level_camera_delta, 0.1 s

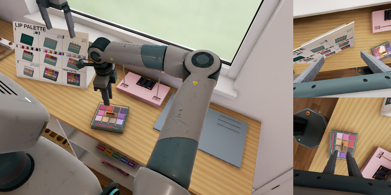R -131 660 551, 0 100 0, 16 0 99, 30. L -369 496 820, 0 100 0, 89 0 -45, 128. Base. Camera 813, 4 76 65, 100 -6 0

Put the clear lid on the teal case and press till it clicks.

done
